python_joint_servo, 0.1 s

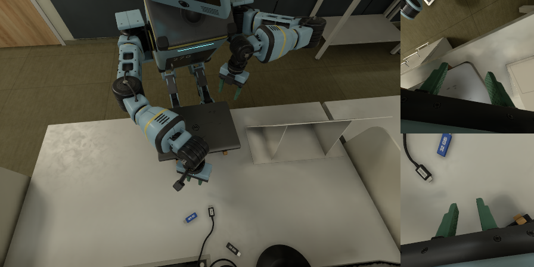R joints 131 16 -94 48 90 -86 -110, 718 -185 84, 13 -3 -99, -62 -79 -5, 34. L joints 142 35 -89 127 99 -82 41, 408 81 132, 11 -13 -98, 79 62 1, 68. Torso joints 256. Base. Camera 887 -238 774, -44 18 -88, 33 94 2
right.servo_j([2.292, 0.283, -1.635, 0.845, 1.566, -1.508, -1.912])
right.gripper.move(0.034)
left.servo_j([2.472, 0.605, -1.560, 2.221, 1.727, -1.439, 0.719])
left.gripper.move(0.068)
torso.move(0.256)
base.move(0.000, 0.000, 0.000)

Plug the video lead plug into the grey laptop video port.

right.servo_j([2.309, 0.240, -1.697, 0.797, 1.598, -1.454, -2.216])
left.servo_j([2.476, 0.605, -1.556, 2.221, 1.732, -1.442, 0.718])
torso.move(0.254)
